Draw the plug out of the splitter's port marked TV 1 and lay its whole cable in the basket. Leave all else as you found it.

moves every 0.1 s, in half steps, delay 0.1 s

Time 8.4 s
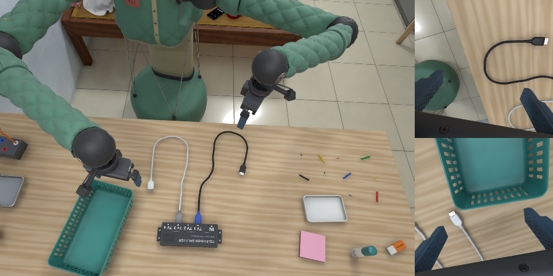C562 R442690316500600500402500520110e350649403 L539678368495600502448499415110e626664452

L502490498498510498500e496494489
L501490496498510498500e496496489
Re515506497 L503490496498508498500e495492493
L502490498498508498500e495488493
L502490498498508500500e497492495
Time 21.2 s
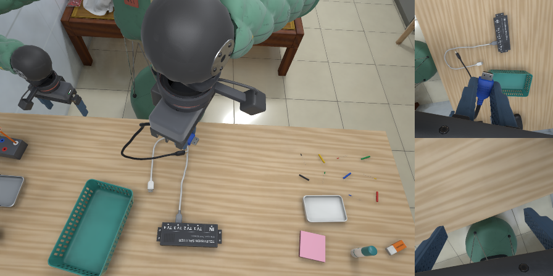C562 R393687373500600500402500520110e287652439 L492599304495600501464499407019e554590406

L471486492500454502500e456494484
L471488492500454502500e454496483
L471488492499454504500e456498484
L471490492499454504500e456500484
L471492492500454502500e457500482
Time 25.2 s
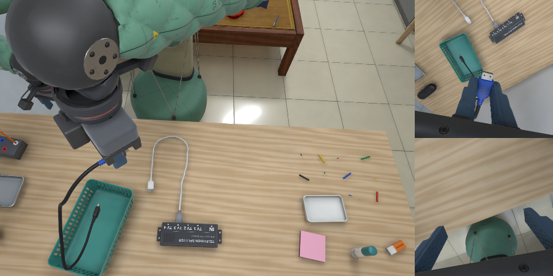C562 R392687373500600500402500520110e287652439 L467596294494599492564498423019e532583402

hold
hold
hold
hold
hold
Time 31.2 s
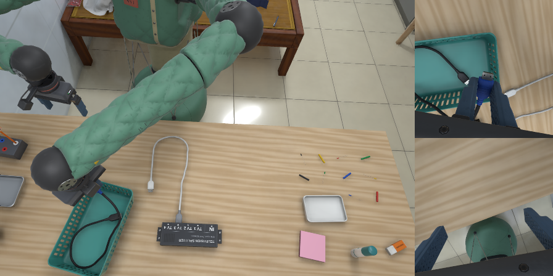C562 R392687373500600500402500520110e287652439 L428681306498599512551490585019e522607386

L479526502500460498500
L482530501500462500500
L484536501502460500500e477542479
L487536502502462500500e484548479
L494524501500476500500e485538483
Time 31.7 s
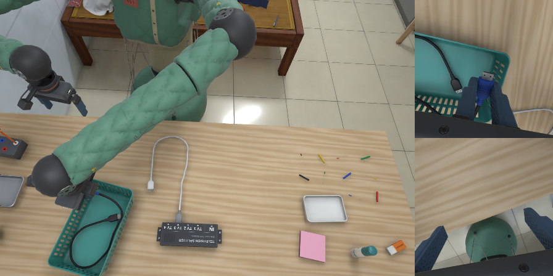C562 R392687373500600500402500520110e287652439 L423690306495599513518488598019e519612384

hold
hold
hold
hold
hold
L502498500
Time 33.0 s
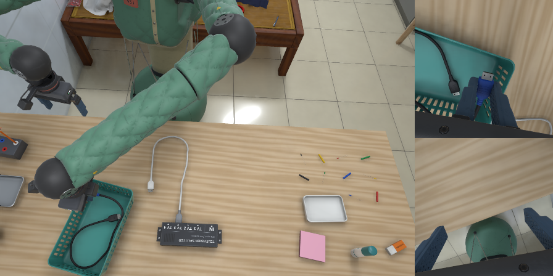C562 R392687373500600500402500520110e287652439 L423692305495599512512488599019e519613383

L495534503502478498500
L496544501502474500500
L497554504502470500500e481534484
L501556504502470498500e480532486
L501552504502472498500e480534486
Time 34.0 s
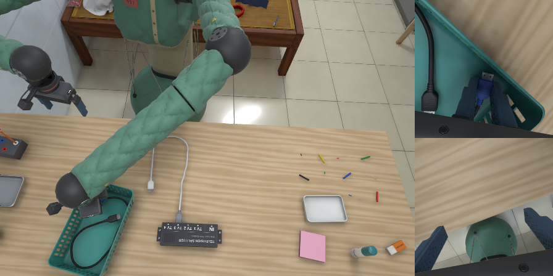C562 R392687373500600500402500520110e287652439 L421714306491599514473485595019e517620380

hold
hold
L502496502500500500512
hold
hold
hold
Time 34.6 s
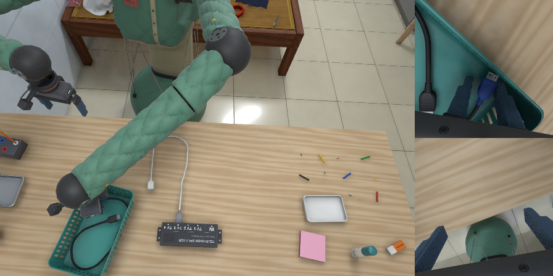C562 R392687373500600500402500520110e287652439 L421713306491599514473484595031e517620380

L502496502500502500500
L499492504502512500500
L497484507504524501500
L496474509504530501500
L497462507504530501500
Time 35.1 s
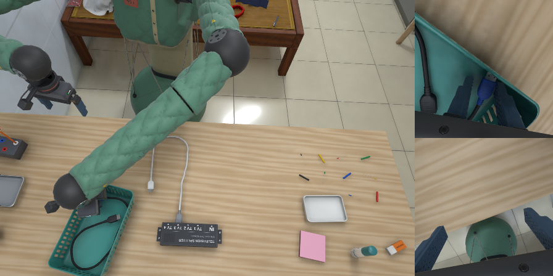C562 R392687373500600500402500520110e287652439 L421711307493598517487482598031e517621380

L500436500500518500500e478494500
L503410493494508499540e480472508
L503394493487500495540e483458513
L503394496483498495540e483454515
L503400496483500495540e483456517
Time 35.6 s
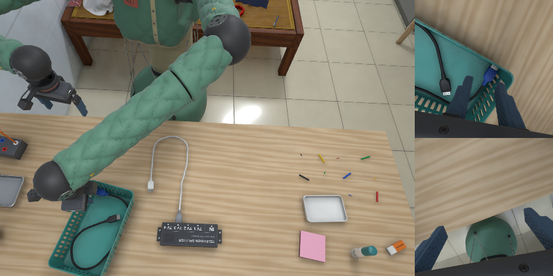C562 R392687373500600500402500520110e287652439 L421689306497599510494489599054e516609384

L505412497483500495540e481462515
L503430496487500495538
L502450498491500496500
L504476501
hold
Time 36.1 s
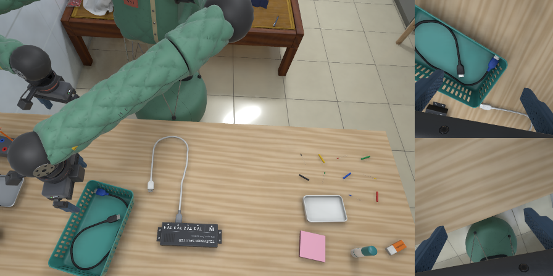C562 R392687373500600500402500520110e287652439 L421674305501600500495500600110e516600389

hold
hold
hold
L502496502
hold
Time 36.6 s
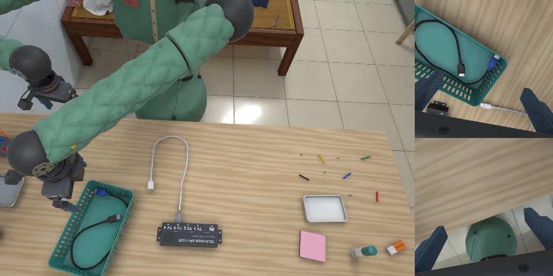C562 R392687373500600500402500520110e287652439 L421674305501600500495500600110e516600389

L502496502
hold
hold
hold
hold
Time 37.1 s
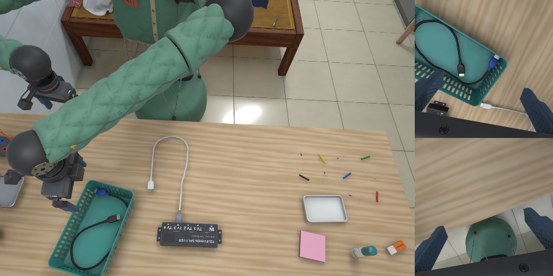C562 R392687373500600500402500520110e287652439 L421674305501600500495500600110e516600389

done
